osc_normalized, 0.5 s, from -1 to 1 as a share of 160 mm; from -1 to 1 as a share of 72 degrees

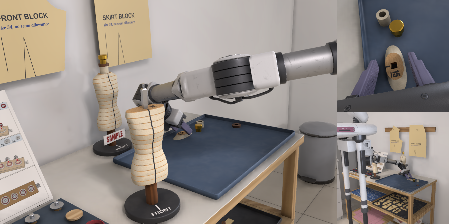R 868 77 791, 9 -71 -70, -99 -13 0, 51. Base. Camera 25 831 1213, 74 -61 -30, -65 -76 -5

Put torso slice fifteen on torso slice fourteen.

[0.001, -0.002, -0.045, 0.000, 0.000, -0.004, 0.51, 0.000, 0.000, 0.000]
